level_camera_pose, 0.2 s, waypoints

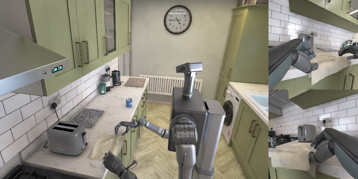R -115 878 1172, -53 52 -67, -80 -57 18, 24, tips 18 35 148, 25 77 150, 5 77 149, -15 78 145, -33 80 130. L -132 876 914, -17 50 85, 80 58 -18, 25, tips 18 -34 148, 24 -77 149, 5 -77 149, -15 -77 144, -33 -79 130. Camera 1828, 1 37 93, 100 -2 0
R471719543447552433420443518024t500500500i500500500m500500500r500500500l500500500 L467719479483550585580558482025t500500500i500500500m500500500r500500500l500500500

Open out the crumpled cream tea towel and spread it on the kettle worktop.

Rl500499499 L467719478t500500501
